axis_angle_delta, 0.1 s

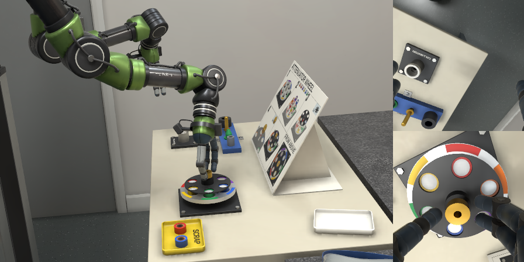R 498 -55 91, 0 1 -100, 23 97 1, 36, tips 0 -27 145, 12 26 146, -12 26 147. L 309 458 186, 0 0 -100, -43 90 0, 126, tips 0 75 145, 12 -74 147, -12 -74 147. Base. Camera 569 -1539 743, -6 94 -34, 100 4 -7

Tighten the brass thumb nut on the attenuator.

right position: 0.0 -0.1 0.0; rotation: -0.01 -0.01 1.00 36.0; gripper: 3.6; thumb: 0.0 0.0 0.0; index: 0.0 0.0 0.0; middle: 0.0 0.0 0.0
left position: 0.0 0.0 0.0
base: 0.0 0.0 0.0
